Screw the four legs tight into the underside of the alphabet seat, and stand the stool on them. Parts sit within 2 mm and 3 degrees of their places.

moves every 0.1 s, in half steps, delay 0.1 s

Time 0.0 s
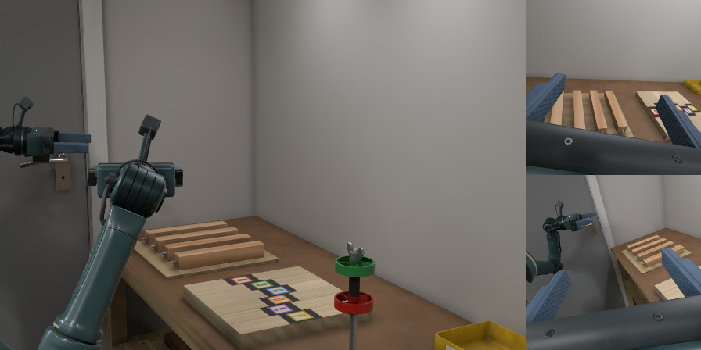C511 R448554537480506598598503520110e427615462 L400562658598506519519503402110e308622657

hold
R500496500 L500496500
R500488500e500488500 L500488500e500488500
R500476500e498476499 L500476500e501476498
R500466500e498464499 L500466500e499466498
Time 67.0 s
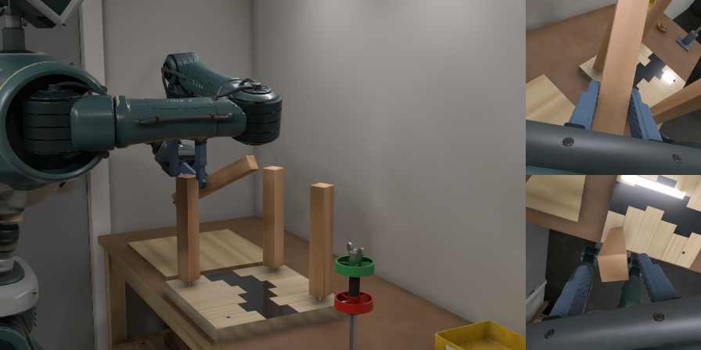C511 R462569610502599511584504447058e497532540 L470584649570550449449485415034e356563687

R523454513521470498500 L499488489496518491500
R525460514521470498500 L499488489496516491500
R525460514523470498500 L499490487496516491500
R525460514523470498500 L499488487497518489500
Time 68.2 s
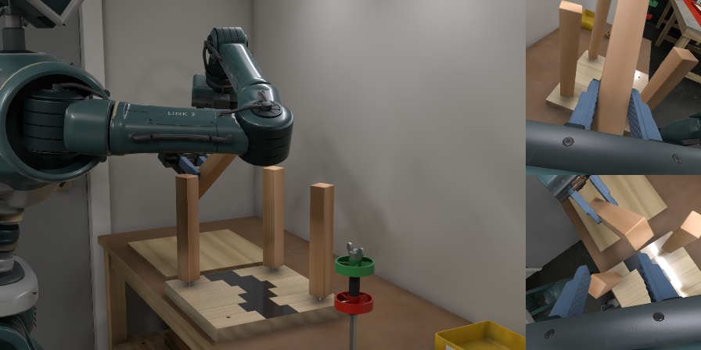C511 R476550617484583553598509516058e501537523 L468576642553532422418494442034e364572684

R516494509521470498500 L499490489498516491500
R516494509521470498500 L498492491498514493500
R515494506521472498500 L498492493497510495500
R511496505517480499500 L497494495497508495500
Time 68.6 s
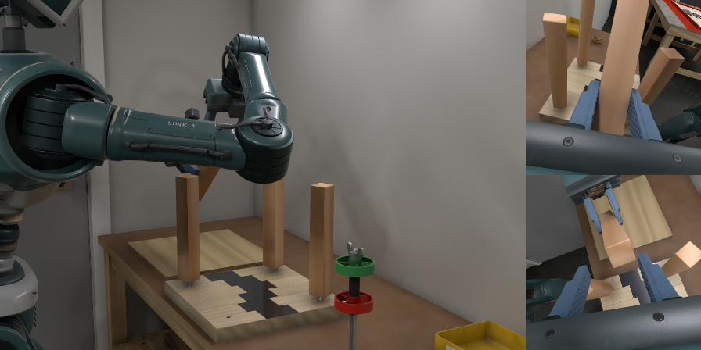C511 R479549619473575561593503538058e500543520 L468575640546528416413498452034e368575683

R505498504511488499500 L499496498499506496500
R501498502504494499500
hold
R500500500
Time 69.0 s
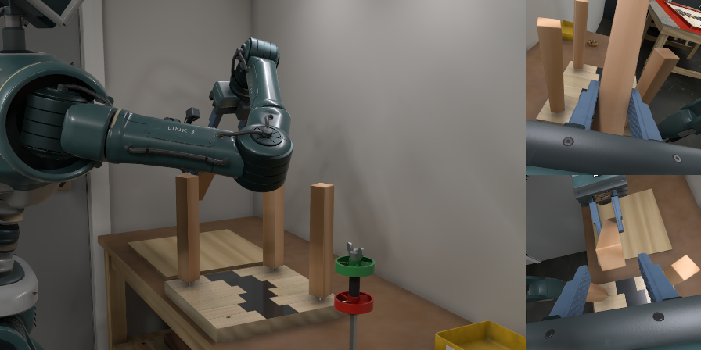C511 R481548620468571563589500545058e500546519 L468574640544526414411500455034e370575682

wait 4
R500502500
hold
L502498501
hold
hold
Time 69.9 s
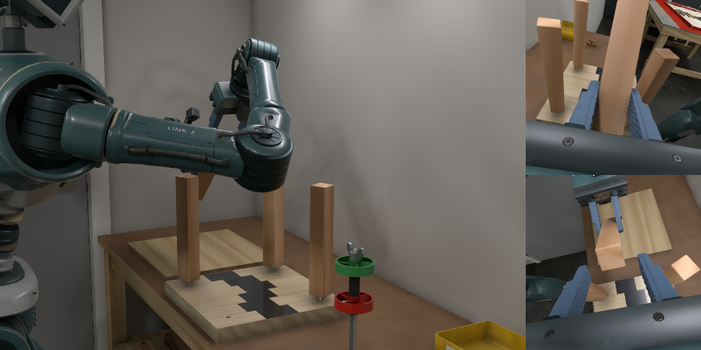C511 R481548620468571563589500545058e500546519 L468574640544526414411500455034e370575682

R491510510499498502500
R484522520
R479534529499498502500
R480538534
